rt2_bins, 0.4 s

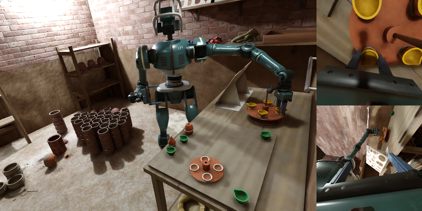R 234 -128 184, 19 98 11, 35 4 -93, 110. L 462 605 86, 3 -1 -100, -99 14 -3, 47. Base. Camera 1415 -54 655, -90 -7 -43, -1 99 -13

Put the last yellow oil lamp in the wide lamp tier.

0 128 128 128 128 128 128 0 128 128 128 128 129 128 105 128 128 128
